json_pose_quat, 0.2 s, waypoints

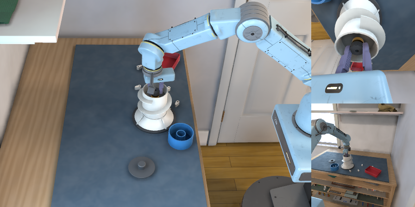R 668 -69 153, 0 0 -100, 99 15 0, 27. Base. Camera 732 1052 1158, -5 -72 -69, -100 4 4
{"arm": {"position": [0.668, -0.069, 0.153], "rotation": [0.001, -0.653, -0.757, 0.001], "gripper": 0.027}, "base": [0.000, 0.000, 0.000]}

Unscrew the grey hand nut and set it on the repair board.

{"arm": {"position": [0.661, -0.061, 0.154], "rotation": [0.001, -0.225, -0.974, 0.001], "gripper": 0.000}}
